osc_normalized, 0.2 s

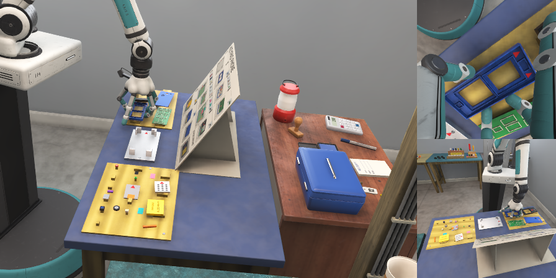R 411 187 18, -3 3 -100, 95 30 -2, 61, tips 0 -39 141, 107 -35 135, 22 31 141, -22 31 141, -107 -35 135. Base. Camera 1024 -1135 786, -21 84 -51, 94 31 12

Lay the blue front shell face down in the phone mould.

[0.000, 0.000, 0.000, 0.000, 0.000, 0.000, 0.41, 0.000, 0.000, 0.000, -0.007, 0.004, 0.006, 0.000, 0.000, 0.000, 0.000, 0.000, 0.000, 0.007, 0.004, 0.006, 0.000, 0.000, 0.000]
